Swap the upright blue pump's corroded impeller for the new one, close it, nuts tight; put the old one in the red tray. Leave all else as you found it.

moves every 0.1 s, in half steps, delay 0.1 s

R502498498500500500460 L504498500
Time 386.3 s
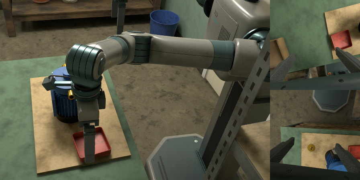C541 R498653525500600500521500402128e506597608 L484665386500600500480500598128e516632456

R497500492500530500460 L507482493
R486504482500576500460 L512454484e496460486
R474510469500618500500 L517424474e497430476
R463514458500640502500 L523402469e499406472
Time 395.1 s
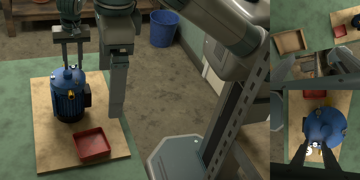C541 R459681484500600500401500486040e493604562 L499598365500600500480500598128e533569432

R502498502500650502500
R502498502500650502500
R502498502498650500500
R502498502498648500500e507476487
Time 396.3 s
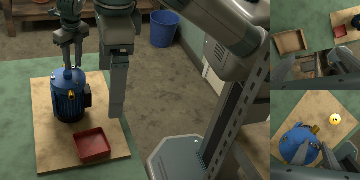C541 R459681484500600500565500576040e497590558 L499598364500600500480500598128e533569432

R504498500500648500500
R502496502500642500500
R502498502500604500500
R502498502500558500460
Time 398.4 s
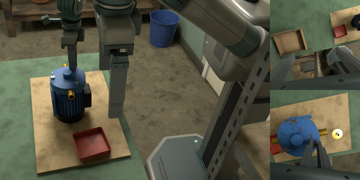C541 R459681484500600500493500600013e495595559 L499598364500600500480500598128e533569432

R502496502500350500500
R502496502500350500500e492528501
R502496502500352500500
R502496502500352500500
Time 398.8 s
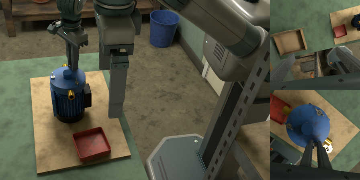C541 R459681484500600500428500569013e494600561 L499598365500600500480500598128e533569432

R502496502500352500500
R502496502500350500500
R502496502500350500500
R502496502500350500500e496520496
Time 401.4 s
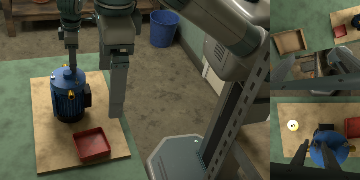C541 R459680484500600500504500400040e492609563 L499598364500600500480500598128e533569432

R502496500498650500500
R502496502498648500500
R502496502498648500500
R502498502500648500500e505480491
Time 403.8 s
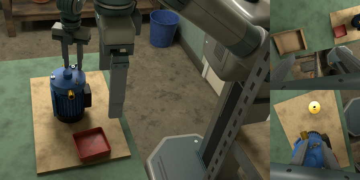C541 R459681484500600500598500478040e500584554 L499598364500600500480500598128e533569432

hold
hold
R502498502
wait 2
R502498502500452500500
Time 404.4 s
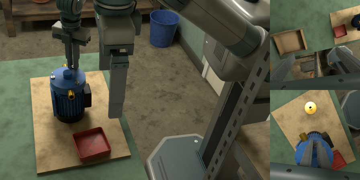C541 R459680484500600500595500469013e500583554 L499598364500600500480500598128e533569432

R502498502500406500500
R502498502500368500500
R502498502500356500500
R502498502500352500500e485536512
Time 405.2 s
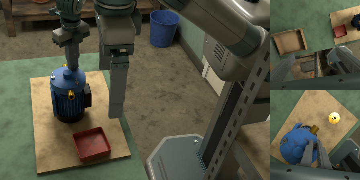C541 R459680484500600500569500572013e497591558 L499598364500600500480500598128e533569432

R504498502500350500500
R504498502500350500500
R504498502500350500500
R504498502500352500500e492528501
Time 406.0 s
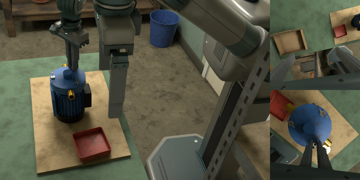C541 R459680484500600500415500553013e494600562 L499598364500600500480500598128e533569432

R502496504500350500500
R502496504500350500500e496520498
R502496504502350500500
R502496502502350500500
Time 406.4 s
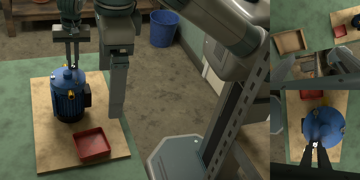C541 R459680484500600500404500472013e493605563 L499598364500600500480500598128e533569432

R502496502500352500500
R502496502500352500500
R502496502500352500500
R502496502500350500500
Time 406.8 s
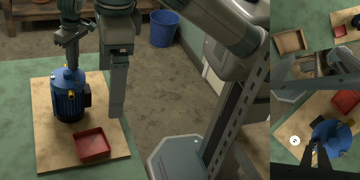C541 R459680484500600500456500410013e492608563 L499598364500600500480500598128e533569432

R502496502500350500500e498514496
R502496502500350500500
R502496502500358502500
R502496502500398502500
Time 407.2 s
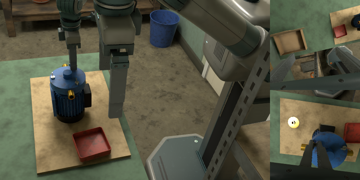C541 R459680484500600500538500407013e492610563 L499598365500600500480500598128e533569432

R502496502500442500527
hold
hold
hold
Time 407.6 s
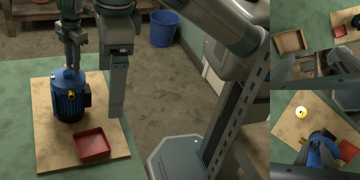C541 R459680484500600500574500433040e491611563 L499598365500600500480500598128e533569433

hold
hold
R502500502500546502500
R502500502500594502500
R502498502500632500500e501490492
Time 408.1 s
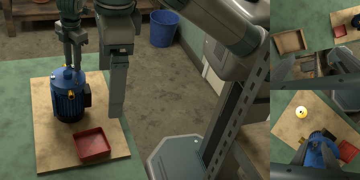C541 R459680484500600500572500430040e491611563 L499598365500600500480500598128e533569432

R502498502500644500500
R502498502500646500500
R502498502500648500500
R502498500498648500500e504484496
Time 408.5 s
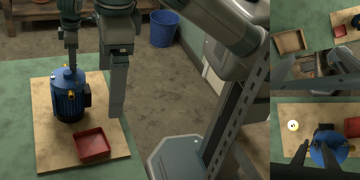C541 R459680484500600500514500401040e492609563 L499598365500600500480500598128e533569432

R502498500498650500500
R502498502500650500500
R504496502500650500500
R502498502500648500500
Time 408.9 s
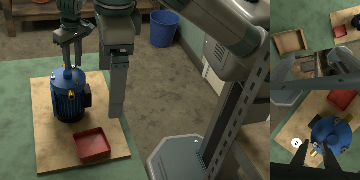C541 R459680484500600500429500430040e492606563 L499598365500600500480500598128e533569432

R502498502500648500500
R502498502500648500500
R502498502500648502500e505478489
R502498500500648502500
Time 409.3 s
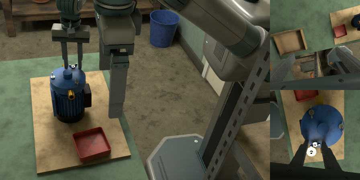C541 R459680484500600500400500506040e493604562 L499598365500600500480500598128e533569432

R504498502500650500500
R502498502500650500500
R502498502500650500500
R502498502500648500500e506478485
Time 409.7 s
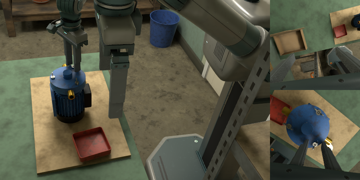C541 R459680484500600500438500578040e494599561 L499598364500600500480500598128e533569432

R502498502500648502500
R502498502500648502500
R502498502500648500500
R502498500500648500500e510474479
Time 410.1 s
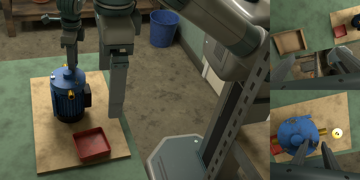C541 R459680484500600500516500599040e495595560 L499598365500600500480500598128e533569432

R502498502500650500500
R502498502500650500500
R502498502500650500500
R502498502500648500500
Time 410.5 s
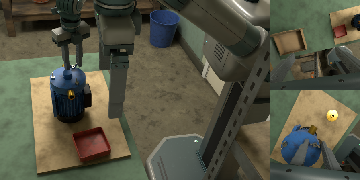C541 R459680484500600500584500554040e497590557 L499598364500600500480500598128e533569432

R502498502500640500500
R502496502500602500500
R502498502500558500460
R502498502
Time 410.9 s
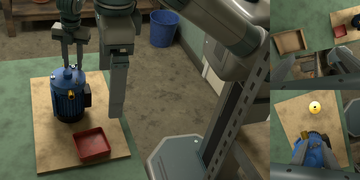C541 R459680484500600500598500480040e499585554 L499598364500600500480500598128e533569432

hold
hold
hold
hold
R502498502500452502500
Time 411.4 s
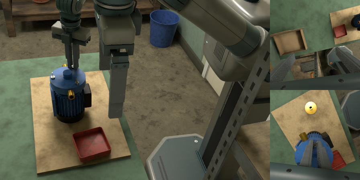C541 R459680484500600500595500470013e500584554 L499598364500600500480500598128e533569432

R502498502500406502500
R502498502500368500500
R502498502500356500500
R502498502500354500500e485538512
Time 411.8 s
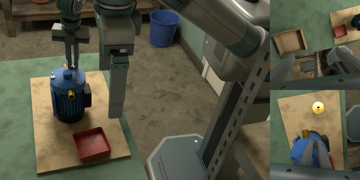C541 R459680484500600500600500509013e498587556 L499598364500600500480500598128e533569432

R502498502500352500500
R502498502500352500500
R502498502500352500500
R502498502500352500500
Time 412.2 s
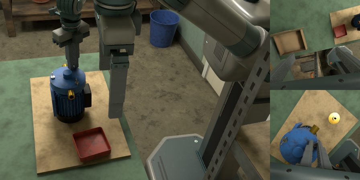C541 R459680484500600500561500579013e496592558 L499598364500600500480500598128e533569432

R502498502500350500500
R502498502500350500500e491530505
R502498502500350500500
R502498502500352500500
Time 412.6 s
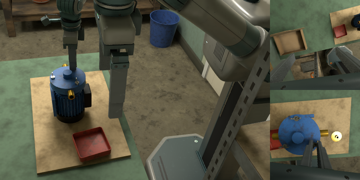C541 R459680484500600500482500598013e495597560 L499598364500600500480500598128e533569432

R502498502500352500500
R502498502500352500500
R502498502500350500500
R502498502500350500500e494526497
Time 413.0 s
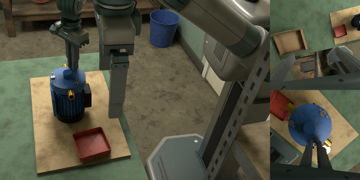C541 R459680484500600500421500561013e493601562 L499598364500600500480500598128e533569432

R502498502500350500500
R502498502500352500500
R502498502500352500500
R502498502500352500500
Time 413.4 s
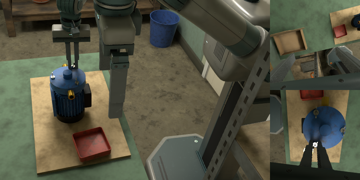C541 R459680484500600500402500482013e493605563 L499598364500600500480500598128e533569432

R502498502500350500500e498516496
R502498502500350500500
R502498502500350502500
R502498502500352502500
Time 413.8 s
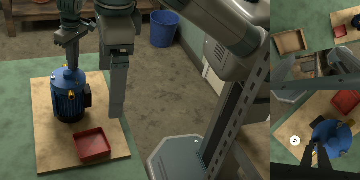C541 R459680484500600500457500410013e492608563 L499598365500600500480500598128e533569432

R502498502500352502500
R502498502500352500500
R502498502500358500500
R502498502500396500500
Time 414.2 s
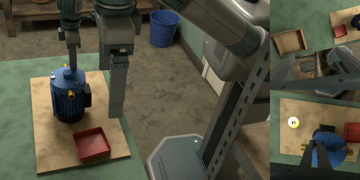C541 R459680484500600500538500407013e492610563 L499598364500600500480500598128e533569432

R502498502500442500527
hold
hold
hold
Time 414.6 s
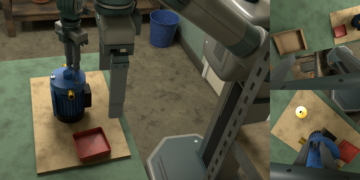C541 R459680484500600500574500433030e491612563 L499598364500600500480500598128e533569432

hold
hold
R502498502500542502500e502492496
R502498502500586502500
R502496502500622500500
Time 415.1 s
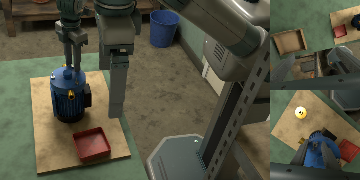C541 R459680484500600500567500426040e491612563 L499598365500600500480500598128e533569432

R504498502500634500500
R502496502500636500500
R502498502500638500500
R502498502498638500500e501486494
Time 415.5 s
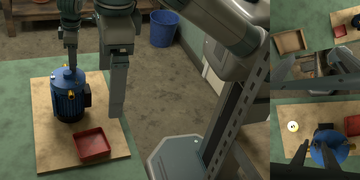C541 R459680484500600500500500400040e492610563 L499598365500600500480500598128e533569432

R502498500498638500500
R502498500498638500500
R502498502500638500500
R502498502500638500500
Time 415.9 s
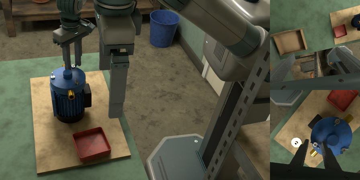C541 R459680484500600500430500429040e492607563 L499598365500600500480500598128e533569432

R502498502500638500500
R502498502500638500500e503484490
R504498502500630500500
R504498502500594500500
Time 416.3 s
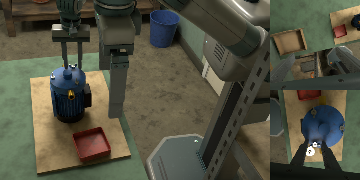C541 R459680484500600500400500498040e493605562 L499598365500600500480500598128e533569432

R502498500500552500460
R502498502500520500500
hold
hold
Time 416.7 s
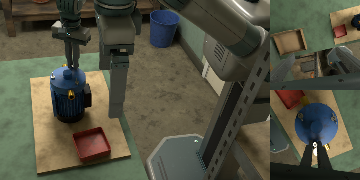C541 R459680484500600500404500529013e493602562 L499598365500600500480500598128e533569432

hold
hold
R502498502500454502500
R502498502500406502500
R502498502500368500500
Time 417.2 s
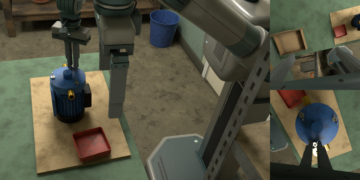C541 R459680484500600500403500526013e493603562 L499598364500600500480500598128e533569432

R502498502500356500500e496520496
R502494502500352500500
R502490502500352500500
R504490502500384500500
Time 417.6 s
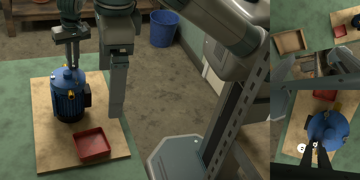C541 R459680484500600500418500443013e493605563 L499598364500600500480500598128e533569432

R504490502500430500500
R504496502500470500500
hold
hold
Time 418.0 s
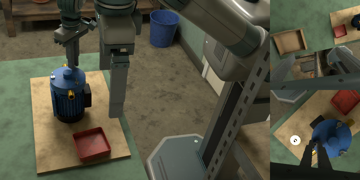C541 R459679484500600500447500415013e492607563 L499598365500600500480500598128e533569432

hold
R502470502
R505442506500502500500
R519432522500518500500
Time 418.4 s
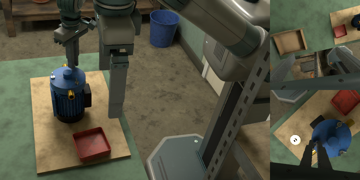C541 R459677484500600500448500415013e492607563 L498598365500600500480500598128e533569432

R538444546500534500500
R561466577500548500500
R580486603500552500500e519476613
R590512616500554498500e525486626
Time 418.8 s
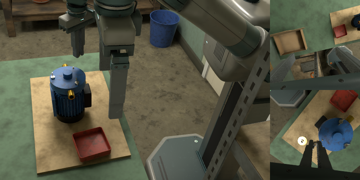C541 R463669490499600500436500423013e494601570 L499598364500600500480500598128e533569432

R592540616500556498500
R580580597500556498500
R563612577500556498500
R547638555500554498500
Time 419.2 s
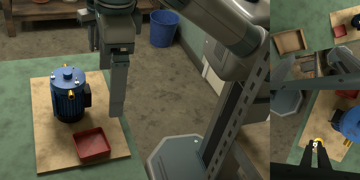C541 R478676510499600500414499450013e498599590 L499598365500600500480500598128e533569432

R533650539500554498500e493576525
R523656524500554498500e489580511
R516656516500554500500e488582499
R511648509500554500500
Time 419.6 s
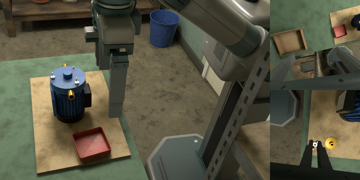C541 R483701516500600500402500478013e498611597 L498598365500600500480500598128e533569432

R507636505500548502500
R504616502500534502500
R502594502
R502566500
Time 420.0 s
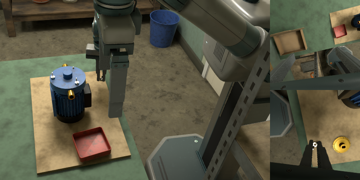C541 R484723517500600500400500503013e496624596 L499598365500600500480500598128e534569432

R502544500
R502522500
R502510500498500500527
hold
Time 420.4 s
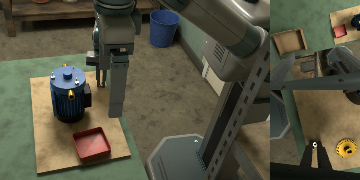C541 R484730517500600500400500505013e495630594 L499598365500600500480500598128e534569432

hold
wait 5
R502498498
hold
hold
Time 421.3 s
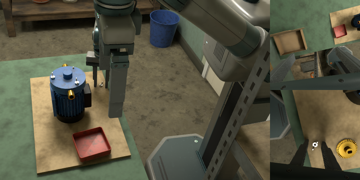C541 R484731517500600500400500505040e495631595 L499598365500600500480500598128e534569432

R502480500
R502460500e498476498
R502432500500502500500e500456500
R502410500500510500500 Le496502496
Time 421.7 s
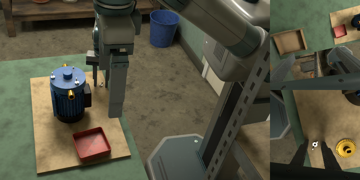C541 R484728516500600500400500505040e495629595 L499598365500600500480500598128e534569432

R502384498500538500500
R502364496500570500500e509422507
R496344486500594500500
R495340478500604500500
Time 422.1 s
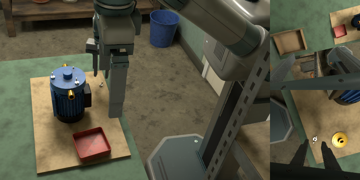C541 R484715516500600499401500515040e496619597 L499598365500600500480500598128e533569432

R492340465502608498500
R486348449502608498500
R477362426500610498500e499414422
R471380403500608500500
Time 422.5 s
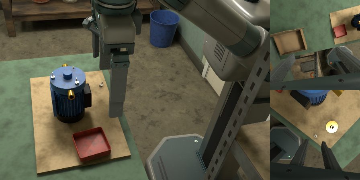C541 R482686511500600500431500573040e498604594 L499598365500600500480500598128e533569432

R462412380500610500500
R458442364500608500500
R453470352500608500500
R451486351500608502500
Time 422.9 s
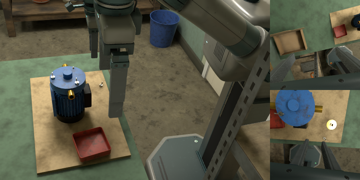C541 R476670494501600500486500599040e497593576 L499598365500600500480500598128e533569432

R454496360500610502500
R459504376500606502500
R471516407498586502500
R480528436498562502500
